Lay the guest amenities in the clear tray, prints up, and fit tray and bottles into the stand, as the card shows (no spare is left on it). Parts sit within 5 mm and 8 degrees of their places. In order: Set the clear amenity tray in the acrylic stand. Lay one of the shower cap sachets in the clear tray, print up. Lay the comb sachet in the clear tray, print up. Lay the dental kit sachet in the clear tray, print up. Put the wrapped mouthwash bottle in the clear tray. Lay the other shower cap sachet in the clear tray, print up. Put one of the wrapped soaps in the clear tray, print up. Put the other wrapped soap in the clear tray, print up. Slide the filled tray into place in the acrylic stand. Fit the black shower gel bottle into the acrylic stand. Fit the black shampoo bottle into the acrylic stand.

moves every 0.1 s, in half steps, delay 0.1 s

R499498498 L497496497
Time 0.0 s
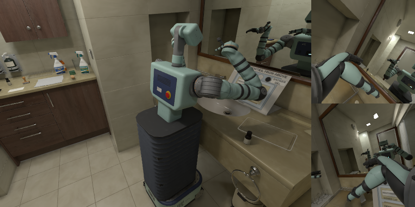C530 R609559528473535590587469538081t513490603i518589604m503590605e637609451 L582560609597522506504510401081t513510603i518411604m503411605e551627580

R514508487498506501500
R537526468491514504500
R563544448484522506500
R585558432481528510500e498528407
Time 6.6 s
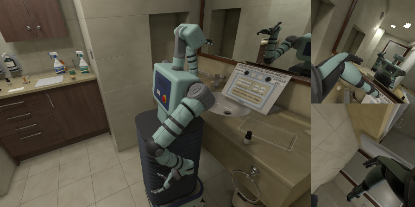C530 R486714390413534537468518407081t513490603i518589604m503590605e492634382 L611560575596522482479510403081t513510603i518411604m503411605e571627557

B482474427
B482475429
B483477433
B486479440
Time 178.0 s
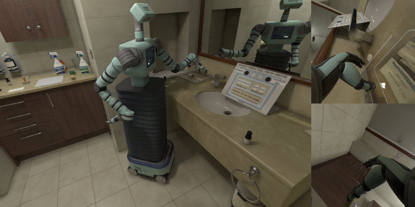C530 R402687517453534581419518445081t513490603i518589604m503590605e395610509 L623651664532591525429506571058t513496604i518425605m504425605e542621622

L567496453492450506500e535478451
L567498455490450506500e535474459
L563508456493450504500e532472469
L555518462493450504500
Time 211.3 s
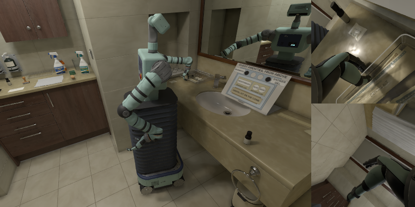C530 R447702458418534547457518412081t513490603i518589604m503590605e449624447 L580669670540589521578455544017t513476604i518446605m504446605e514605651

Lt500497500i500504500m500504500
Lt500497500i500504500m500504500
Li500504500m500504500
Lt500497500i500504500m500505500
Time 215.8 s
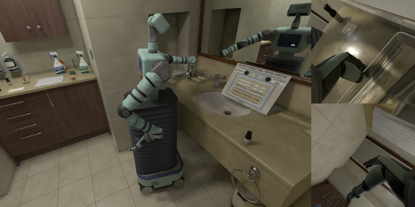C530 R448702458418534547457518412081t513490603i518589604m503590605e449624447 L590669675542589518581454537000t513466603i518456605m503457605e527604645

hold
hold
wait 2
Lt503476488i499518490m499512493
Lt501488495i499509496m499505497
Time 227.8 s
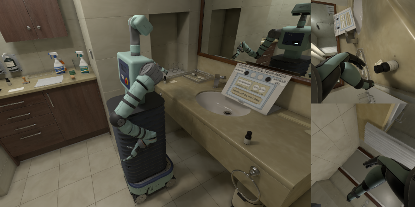C530 R439702437409534524481518403081t513490603i518589604m503590605e443624426 L516644658531572562411501545046t513490604i518432605m503431605e441649599

L542488521528508480500
L545508526527508482500e528508478
L547518526527506482500
L547518526525506483500
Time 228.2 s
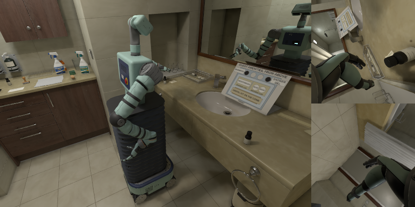C530 R439702437409534524481518403081t513490603i518589604m503590605e443624426 L525641663544553572414504550046t513490604i518432605m503431605e446650596

L538516522522504487500
L529512515517504488500
L517506506
L504500501502500499500
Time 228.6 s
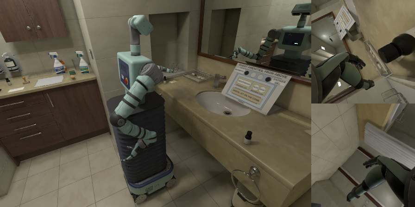C530 R439702437409534524481518403081t513490603i518589604m503590605e443624426 L534644668552535578416505554046t513490604i518432605m503431605e449650595

hold
L500498498
hold
hold
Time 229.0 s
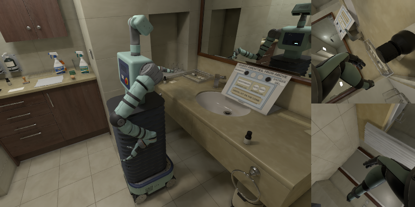C530 R439702437409534524481518403081t513490603i518589604m503590605e443624426 L534644668552534578416505554046t513490604i518432605m503431605e450650594

L498488500493494496500e500502500
L497478497483486492500e496502501
L497470497474480487500e496500501
L497464497471474485500e500498500
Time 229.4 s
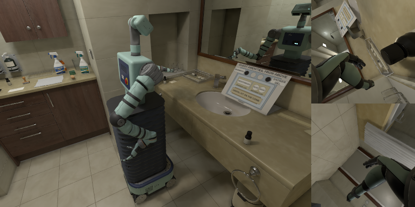C530 R439702437409534524481518403081t513490603i518589604m503590605e443624426 L534643668549538578414510549046t513490604i518432605m503431605e449650595

L497462497469472484500e504498499
L495462497467474484500e510500500
L495462497467474484500e514498501
L496464499468474486500e516498504
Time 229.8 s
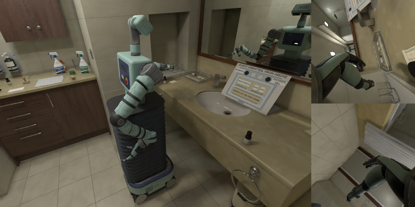C530 R439702437409534524481518403081t513490603i518589604m503590605e443624426 L533635667539551576408530526046t513490604i518432605m503431605e450650595

L496468499474478487500e515496506
L497476497480482489500e511498505
L499484498489490495500e505498503
hold
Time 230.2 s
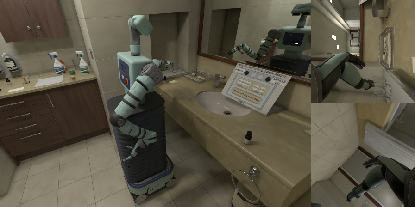C530 R439702437409534524481518403081t513490603i518589604m503590605e443624426 L531629667532563571410543503046t513490604i518432605m503431605e453650596

hold
hold
L500498500499500498500
L499500498495498497500
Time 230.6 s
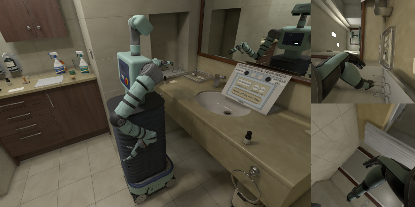C530 R439702437409534524481518403081t513490603i518589604m503590605e443624426 L531629667531564570410543501046t513490604i518432605m503431605e454649596

L495504495484496496500e493500504
L489506493475492494500e483498512
L484512490465488491500e480498514
L478514488455484489500e476496515
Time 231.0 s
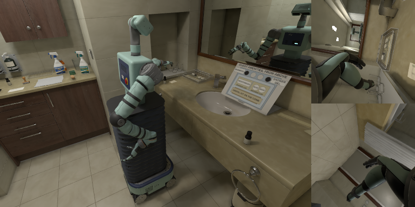C530 R439702437409534524481518403081t513490603i518589604m503590605e443624426 L530631665531572562412546490046t513490604i518432605m503431605e452649597

L474516487450478487500e473494518
L472516487446472486500e470492521
L469516484442466486500e468492521
L467514485440460485500e466490522
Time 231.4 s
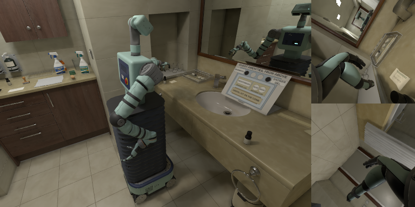C530 R439702437409534524481518403081t513490603i518589604m503590605e443624426 L524636662530589535422544456046t513490604i518432605m503431605e446648600

L466512489442454486500e466488522
L465508491446452485500e466488520
L465508493452450484500e466488520
L466504496460450486500e468488519
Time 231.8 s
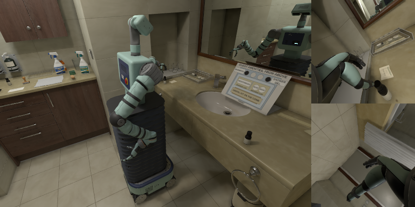C530 R439702437409534524481518403081t513490603i518589604m503590605e443624426 L516639659534594507449524418046t513490604i518432605m503431605e438646605

L467502498466452487500e473486516
L473500501472456489500e478488513
L477500502478464490500e483490512
L483500502485472494500e485492509
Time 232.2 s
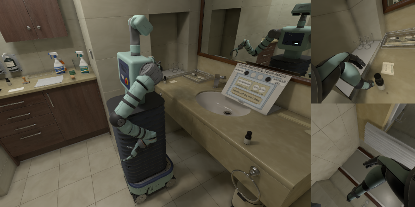C530 R439702437409534524481518403081t513490603i518589604m503590605e443624426 L509640658543590497483505402046t513490604i518432605m503431605e432643608

L489498501493482496500e490494506
L496498499497492497500e495498503
L500498498498498500500
hold
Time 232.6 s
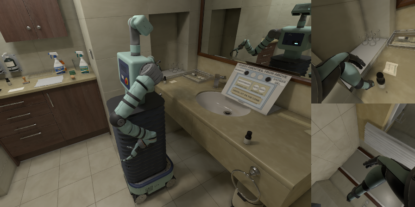C530 R439702437409534524481518403081t513490603i518589604m503590605e443624426 L507640659546589497494500400046t513490604i518432605m503431605e429642609

L500496500
hold
L504504499
L511516499
L516528500
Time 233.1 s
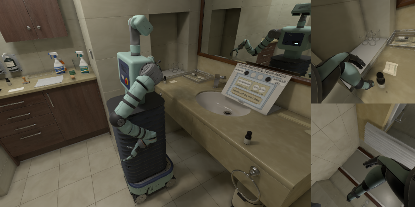C530 R439702437409534524481518403081t513490603i518589604m503590605e443624426 L507640659545589497494500400046t513490604i518432605m503431605e430642609

L521540499
L525546498
L525542498
L523534498
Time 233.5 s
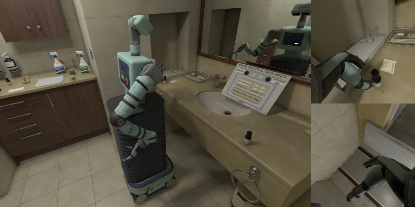C530 R439702437409534524481518403081t513490603i518589604m503590605e443624426 L511649659545589497494500400046t513490604i518432605m503431605e430644607

L521526499
L519518499
L515512498
L509508498
